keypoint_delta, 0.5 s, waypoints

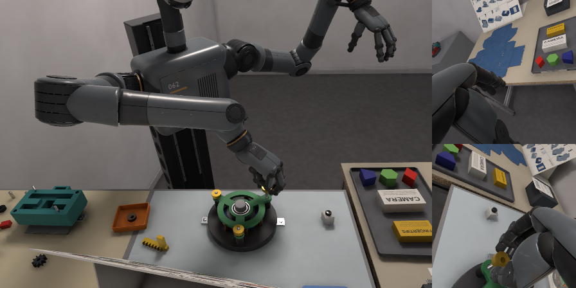R 69 564 572, 1 100 -1, 84 -1 -55, 20, tips 16 27 123, 25 63 124, 6 63 124, -13 42 58. L 438 382 944, 0 100 0, -53 0 85, 96, tips 17 13 122, 29 -106 123, 6 -107 125, -18 -107 121. Base. Camera 663, -7 58 81, 99 12 0

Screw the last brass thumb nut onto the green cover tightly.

R499506500514500493487501509t501505499i500497500m500497499r500501499 L500500500 B500500500
